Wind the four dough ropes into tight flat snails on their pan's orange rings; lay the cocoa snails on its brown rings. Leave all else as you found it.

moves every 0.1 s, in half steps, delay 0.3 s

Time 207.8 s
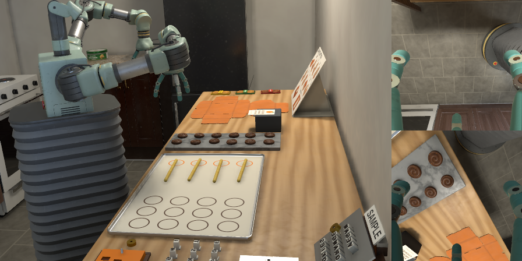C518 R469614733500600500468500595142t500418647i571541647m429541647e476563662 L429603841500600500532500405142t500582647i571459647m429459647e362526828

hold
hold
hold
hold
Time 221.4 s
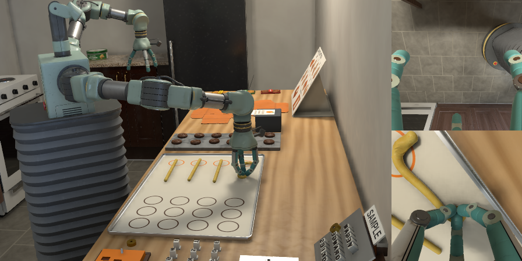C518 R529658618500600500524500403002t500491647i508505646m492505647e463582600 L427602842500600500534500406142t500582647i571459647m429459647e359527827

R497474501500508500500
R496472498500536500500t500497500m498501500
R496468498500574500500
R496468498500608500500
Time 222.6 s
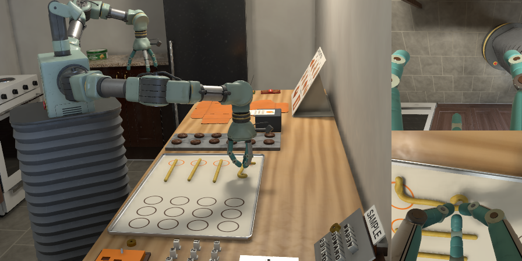C518 R529651618500600500436500423008t500487647i511506646m490506646e462579599 L427602842500600500534500406142t500582647i571459647m429459647e359526828

R496498498500644500500
R496496498500646500500
R496496498500646500500
R495496497500646500500
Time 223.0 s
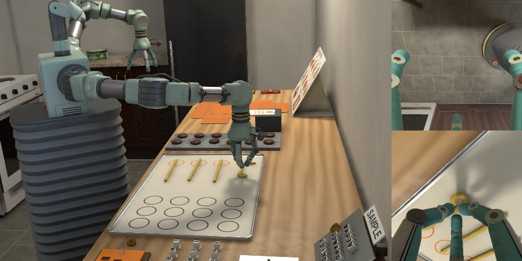C518 R528651618500600500400500494008t500487647i511506646m490506646e461580598 L427602842500600500534500406142t500582647i571459647m429459647e359526828

R496498498499646502500
R496498498500646500500
R496498498500646500500
R496496498500644500500e501506503
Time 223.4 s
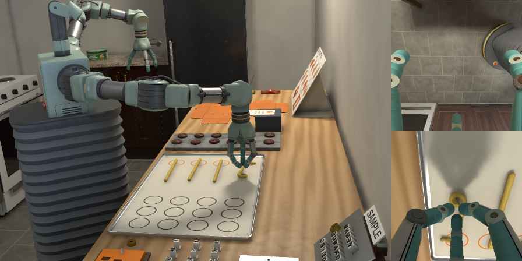C518 R528651617500600500428500570008t500487647i511506646m490506646e461582597 L427602842500600500534500406142t500582647i571459647m429459647e359526828

R496496498500644500500
R496496498500646500500
R496498498500646500500
R496498498500642500500
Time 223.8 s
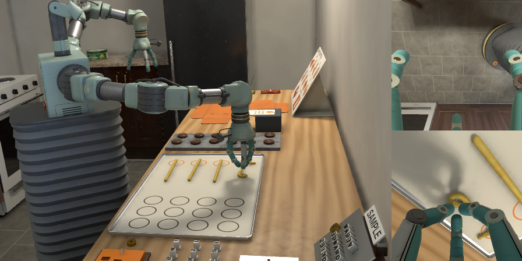C518 R528651617500600500502500600008t500487647i511506646m490506646e460584597 L427602842500600500534500406142t500582647i571459647m429459647e359526828

R496496498500622500500
R496498500500596500500
R496496500500560500500
hold
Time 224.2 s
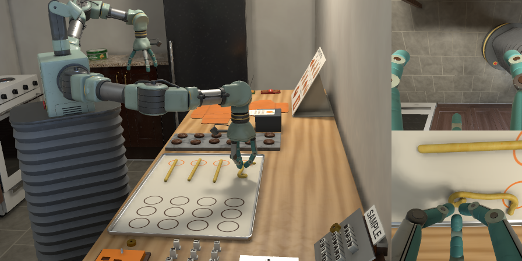C518 R528651617500600500574500567008t500487647i511506646m490506646e460585597 L427602842500600500534500406142t500582647i571459647m429459647e359526828

hold
hold
hold
R497508501
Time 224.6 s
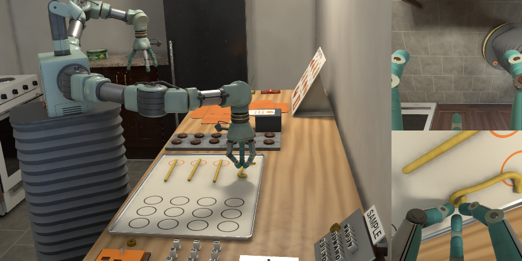C518 R528651617500600500593500538008t500487647i511506646m490506646e460586596 L427602842500600500534500406142t500582647i571459647m429459647e359526828

R497518501
R497530501
R497530501
R497528501
R497520501500498500500
